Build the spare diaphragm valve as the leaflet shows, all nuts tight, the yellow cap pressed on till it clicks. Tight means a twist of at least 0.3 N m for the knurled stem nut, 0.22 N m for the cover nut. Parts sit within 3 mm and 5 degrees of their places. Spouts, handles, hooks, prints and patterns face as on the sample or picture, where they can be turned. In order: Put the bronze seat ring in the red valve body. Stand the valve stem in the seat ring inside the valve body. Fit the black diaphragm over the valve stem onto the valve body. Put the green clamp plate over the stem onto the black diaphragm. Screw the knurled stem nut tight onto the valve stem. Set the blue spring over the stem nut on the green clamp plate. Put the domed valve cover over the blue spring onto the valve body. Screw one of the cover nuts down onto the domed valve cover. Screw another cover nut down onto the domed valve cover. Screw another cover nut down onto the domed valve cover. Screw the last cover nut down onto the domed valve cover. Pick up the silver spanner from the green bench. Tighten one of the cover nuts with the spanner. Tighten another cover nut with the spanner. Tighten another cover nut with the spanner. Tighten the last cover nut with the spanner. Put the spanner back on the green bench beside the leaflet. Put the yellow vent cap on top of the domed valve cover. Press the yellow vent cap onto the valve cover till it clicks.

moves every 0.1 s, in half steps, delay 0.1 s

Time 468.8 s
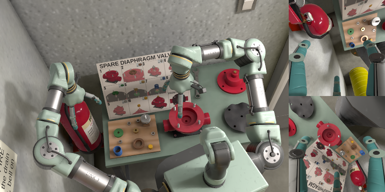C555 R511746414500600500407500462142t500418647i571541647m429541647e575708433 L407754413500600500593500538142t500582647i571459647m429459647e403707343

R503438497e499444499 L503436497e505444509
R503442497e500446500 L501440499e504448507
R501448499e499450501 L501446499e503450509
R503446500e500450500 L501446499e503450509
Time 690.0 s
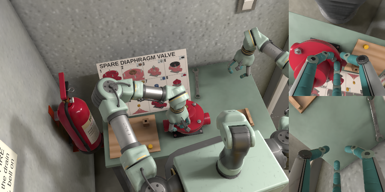C555 R588800485489599501455494589045t500470647i527516646m473516647e630742422 L506795410500600500440500420022t500520647i516492646m483490646e445705394

R421510504t500503499i496498499m504498499 L482416495
R397514507t500509497i489494496m512494496 L458406493m500500501
R384516508t500500501i499500500m501500500 L428414488500498500500
R381516511t500497501m497501501 L400438482500496500500
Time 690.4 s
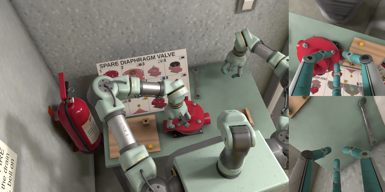C555 R576802486488599501455494589030t500477645i520512645m480512645e622744426 L504783410500600500440500420034t500525647i522488646m478487646e442697390

R380516510 L384458480500494500500
R397514507 L393474480500494500500
R424512504 L418484484
R449510502m500501500 L445488489
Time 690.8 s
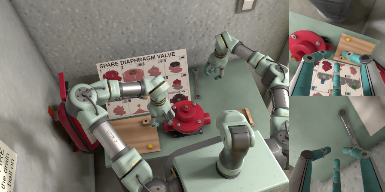C555 R556805488489599501455494589035t500474647i522513646m478512646e605746431 L486775407500600500442500419034t500525647i522488646m479488647e427691377

R463508502 L463492491499500501500e494464473
R466508502 L468492492499498501500e532412472
R466508502 L475492497500496500500e544406477
R470508501
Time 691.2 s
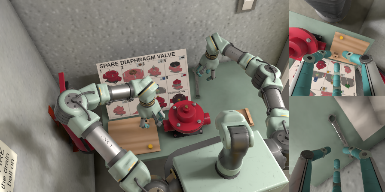C555 R548807489489599501455494589036t500474647i522513646m478513646e597747432 L477774405500600500443500418034t500525647i522488646m479488647e424685371

R482504498
hold
hold
hold
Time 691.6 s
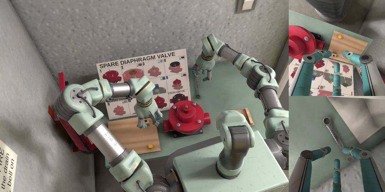C555 R544809490489599501455494589036t500474647i522513646m478513646e593747432 L475773406500600500444500417034t500525647i522488646m479488647e428677368

hold
hold
hold
hold
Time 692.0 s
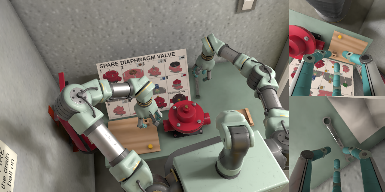C555 R544809490489599502455494589036t500474647i522513646m478513646e593747432 L475773406500600500444500417034t500525647i522488646m479488647e427677368

R503496497
hold
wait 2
R496514498
R490534501
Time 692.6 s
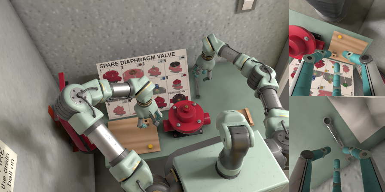C555 R544809490489599502455494589036t500474647i522513646m478513646e594747432 L475773406500600500444500417034t500525647i522488646m479488647e428677368

R486558502
R484568504
R490560501
R493542498
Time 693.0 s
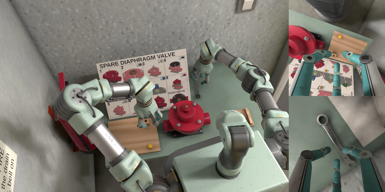C555 R542819491489599501455494589036t500474647i522513646m478513646e588751431 L475773406500600500444500417034t500525647i522488646m479488647e428677368

hold
R500504497
R502498496
L500498497
hold
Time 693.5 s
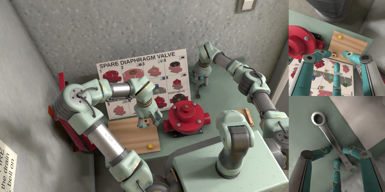C555 R541823491489599501455494589036t500474647i522513646m478513646e585754430 L475773406500600500444500417034t500525647i522488646m479488647e428677368

Rt500504500i498498500m503498500
Ri497498500m504497500
Rt500505500
Rt500505500i497498500m504498500
Rt500504500i497498500m504498500
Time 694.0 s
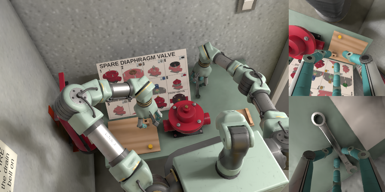C555 R541823491489599501455494589027t500479646i519511646m481511646e585754430 L475773406500600500444500417034t500525647i522488646m479488647e427677368

Rt500504500i497498500m504498500
Rt500504500i497498500m504498500
Rt500504500i497498500m504498500
Rt500504500i497498500m504497500
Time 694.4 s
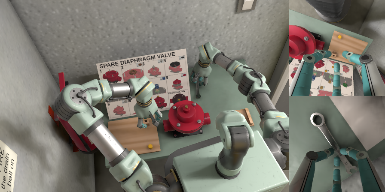C555 R541823491489599502455494589018t500484646i516509646m486508647e585754430 L475773406500600500444500417034t500525647i522488646m479488647e427677368

Rt500505500i501501500m504497500
Rt500505500m505497500
Rt500505500m505498500
Rt500505500m505497500
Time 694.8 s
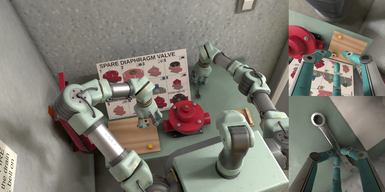C555 R541823491489599502455494589012t500489647i517510647m490505647e585754430 L475773406500600500444500417034t500525647i522488646m479488647e427677368

Rt500505500m506497500
Rt500505497i493496497m508496495
Rt500505497i492495497
Rt500507496i490494496m509495494
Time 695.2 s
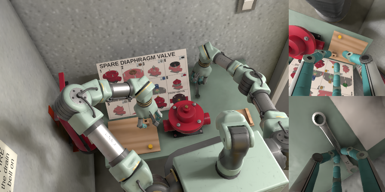C555 R541823491489599502455493589007t500493646i517510646m494504647e585754430 L475773406500600500444500417034t500525647i522488646m479488647e427677368

Rt500507497i490494496m510494495
Rt500508496i489493495m512494493
Rt500509496i488493495m513493493
Rt500510495i487492494m514493492
Ri486492493m515492491
Rt500511494i485491492m516492490
R500496497t500512493i484490491m517491489
Rt500513493i482490491m518491488
Rt500514492i481489489m519490487
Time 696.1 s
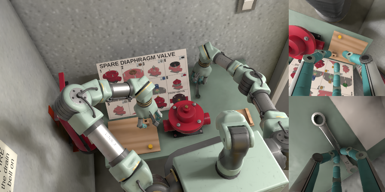C555 R541823491489599502455493589005t500494646i516509647m494503647e585754430 L475773406500600500444500417034t500525647i522488646m479488647e427677368

R502496496i480489489m519490486
Rt500515491i479488488m520489485
Rt500516490i478487487m521488484
Ri477487486m522488483
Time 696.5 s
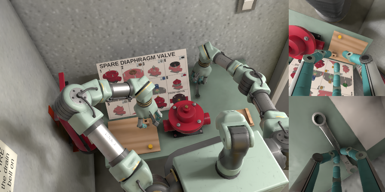C555 R541823491489599502455493589005t500494646i516509647m494503647e585754430 L475773406500600500444500417034t500525647i522488646m479488647e427677368

Rt500517489i477486485m523488482
Rt500518489i476486484m524487481
Rt500519488i475485483m525487480
Ri474485482m526486479
Rt500520487i473484481
R502492496t500521486i472484480m527485477
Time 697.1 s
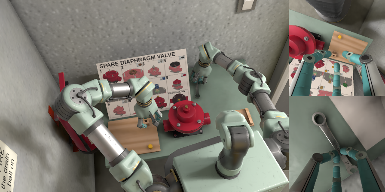C555 R541823491489599502455493589005t500494646i516510647m494503647e585754430 L475773406500600500444500417034t500525647i522488646m479488647e427677368

R502486496i471483479m528485476
R503470497
R504454499
R510428499
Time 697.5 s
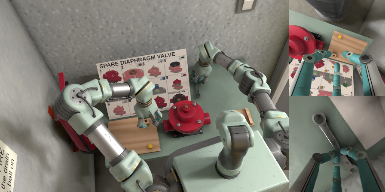C555 R541822491489599501455494589004t500494646i516509647m494503647e586753431 L475773406500600500444500417034t500525647i522488646m479488647e427677368

R517410498t500523484i469482477m530484474
R523400498500498500500t500525482i467481474m532483471
R524404499499492501500i466480473m532482470
R521416499498462504500t500526481i465480472m533482468
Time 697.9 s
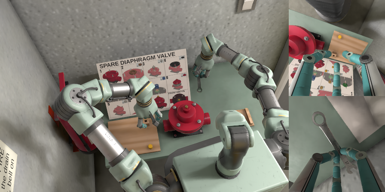C555 R544808491489599502455493589004t500495646i516509647m494503646e592746432 L475773406500600500444500417034t500525647i522488646m479488647e427677368

R520428498500428506500i465480471
R519438491498404507500t500527480i464479470m534481466
R519444482497396508500t500527479i463479469m535481465
R523454469496394507500t500528479i463478468m535480464
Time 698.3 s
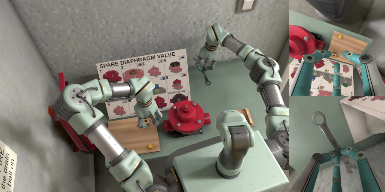C555 R547795491486599497428492569004t500495646i516509647m494503646e595737434 L475773406500600500444500417034t500525647i522488646m479488647e427677368

R525466457496394507500t500529478i462478467m536480463
R524480447494394506500
R521490441493394504500
R520498440491392503500t500528478
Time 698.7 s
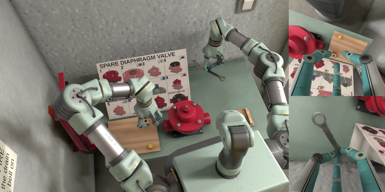C555 R551789485488598486401490514004t500495645i516510647m494503646e598731434 L475773406500600500444500417034t500525647i522488646m479488647e427677368

R520500440491392503500
R517500440490394501500
R514502440490394498500
R501504441490394498500
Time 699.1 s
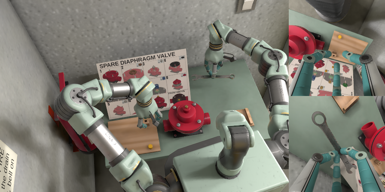C555 R555789475499597476413487452004t500495645i516510647m494503646e601728434 L475773406500600500444500417034t500525647i522488646m479488647e427677368

R487508446492398497500
R473508460493420498500
R468508475496446498500
R476504490499472499500
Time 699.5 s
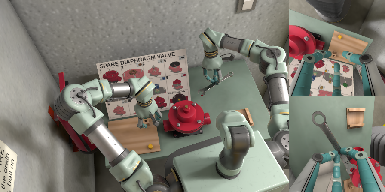C555 R555790467514596475450485415004t500495645i516510647m494503646e598724434 L475773406500600500444500417034t500525647i522488646m479488647e427677368

hold
R499498496
hold
hold
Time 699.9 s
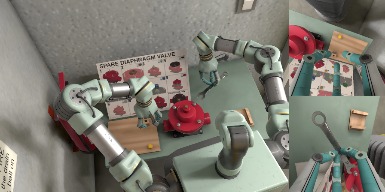C555 R551792465519595477466484407004t500495645i516510647m494503646e595724435 L475773406500600500444500417034t500525647i522488646m479488647e427677368

R490504487501500504500
R481512477503498509500
R477514473504498510500
R482510478504498507500e509526497
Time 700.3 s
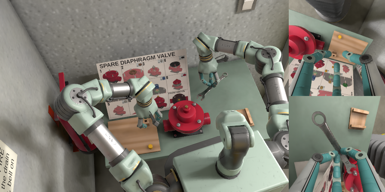C555 R550793463517596478467484407004t500495645i516510647m494503646e596725435 L475773406500600500444500417034t500525647i522488646m479488647e427677368

R490504487503500506500e504520499
hold
hold
hold
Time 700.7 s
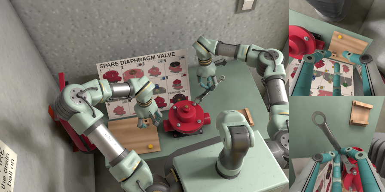C555 R547794461514597480468485406004t500495645i516510647m494503646e598728434 L475773406500600500444500417034t500525647i522488646m479488647e427677368

R496500496500502500500
R490502493501504499500
R486502491
R488498490
